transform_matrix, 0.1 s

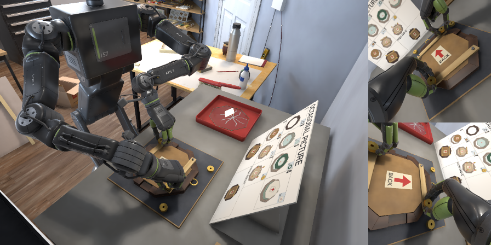R 595 -182 53, 0 -1 -100, 37 93 -1, 16, tips 14 32 124, 24 63 125, 6 63 125, -10 42 56, -22 42 51. L 432 -62 56, 0 -1 -100, -100 2 0, 16, tips 16 -32 124, 23 -64 125, 6 -62 124, -10 -43 56, -22 -42 51. Base. Camera 878 -453 632, -50 59 -64, 74 67 4
right matrix: -0.928 0.373 -0.003 0.595 0.373 0.928 -0.008 -0.182 0.000 -0.008 -1.000 0.053; gripper: 0.016; thumb: 0.014 0.032 0.124; index: 0.024 0.063 0.125; middle: 0.006 0.063 0.125; ring: -0.010 0.042 0.056; little: -0.022 0.042 0.051
left matrix: -0.015 -1.000 0.005 0.432 -1.000 0.015 -0.005 -0.062 0.005 -0.005 -1.000 0.056; gripper: 0.016; thumb: 0.016 -0.032 0.124; index: 0.023 -0.064 0.125; middle: 0.006 -0.062 0.124; ring: -0.010 -0.043 0.056; little: -0.022 -0.042 0.051
base: 0.000 0.000 0.000

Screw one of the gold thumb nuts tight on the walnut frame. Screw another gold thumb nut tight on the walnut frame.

right matrix: -0.707 0.707 0.000 0.594 0.707 0.707 0.002 -0.181 0.002 0.001 -1.000 0.053; gripper: 0.001; thumb: 0.017 0.048 0.119; index: 0.023 0.055 0.123; middle: 0.005 0.056 0.122; ring: -0.011 0.043 0.056; little: -0.021 0.041 0.051
left matrix: -0.447 -0.895 0.001 0.433 -0.894 0.447 -0.006 -0.060 0.005 -0.004 -1.000 0.053; gripper: 0.001; thumb: 0.016 -0.048 0.119; index: 0.023 -0.056 0.123; middle: 0.006 -0.055 0.122; little: -0.021 -0.041 0.051
base: 0.000 0.000 -0.001
